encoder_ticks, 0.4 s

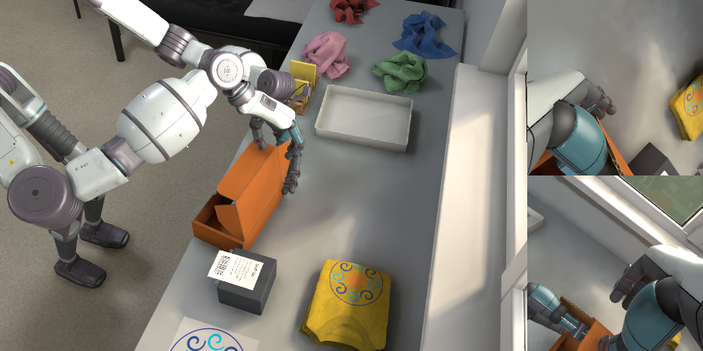R joints 89 28 -61 98 35 -85 53, 827 -31 966, 4 -1 -100, 100 5 4, 50, tips 21 24 153, 30 94 154, 5 94 154. L joints 62 21 -32 82 67 -67 107, 839 -13 846, 9 -99 -13, -35 -16 92, 110, tips 16 8 153, 30 -120 155, 7 -125 155. Torso joints 448. Base. Camera 1067 -850 1830, -21 63 -75, 95 32 0
3060,2367,1356,3164,2443,1078,2655,50,21,24,153,30,94,154,5,94,154,2757,2286,1685,2978,2813,1287,3267,110,16,8,153,30,-120,155,7,-125,155,448,0,0,2048

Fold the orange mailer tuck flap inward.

3049,2365,1344,3136,2445,1109,2653,59,23,15,154,30,94,154,5,94,154,2764,2285,1683,2973,2814,1276,3277,104,21,4,155,29,-121,155,6,-122,155,447,0,0,2048
